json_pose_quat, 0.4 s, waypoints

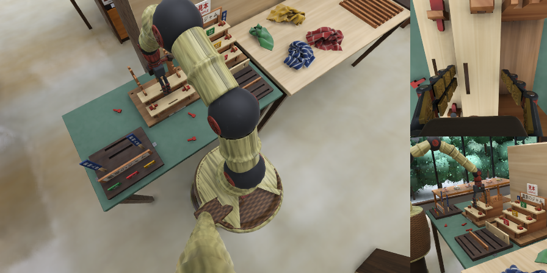R 676 3 99, 0 0 -100, 100 1 0, 87. Base. Camera 26 160 911, 29 -21 -93, -57 -82 0
{"arm": {"position": [0.676, 0.003, 0.099], "rotation": [0.001, 0.705, 0.709, 0.001], "gripper": 0.087}, "base": [0.000, 0.000, 0.000]}

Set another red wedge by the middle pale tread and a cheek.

{"arm": {"position": [0.647, -0.006, 0.134], "rotation": [0.002, 0.758, 0.653, 0.001], "gripper": 0.047}}
